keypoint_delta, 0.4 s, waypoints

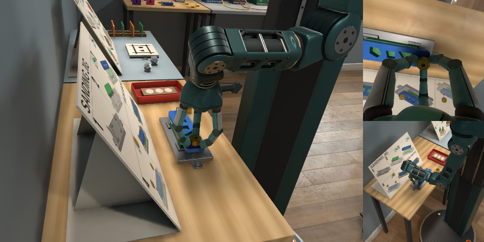R 66 376 558, 0 100 0, -6 0 -100, 27, tips 0 -22 152, 18 11 153, -18 11 153. Base. Camera 432, 5 51 86, 100 -9 0

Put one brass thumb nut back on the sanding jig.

R500500500464501506537500491t500492500i507504500m491505499 B500500500
